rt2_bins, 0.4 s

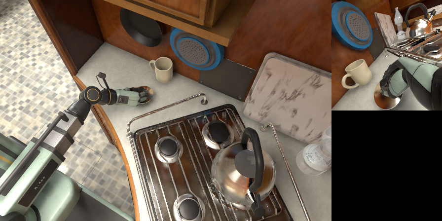R 121 665 38, -5 76 -64, 100 7 1, 19, tips 15 29 124, 24 64 125, 6 61 125, -10 43 56. Camera 557 191 971, -27 41 -87, 87 50 -3

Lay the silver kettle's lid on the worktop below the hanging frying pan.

0 128 129 122 128 129 128 245 127 124 129 128 129 128 128 131 129 128 128 128
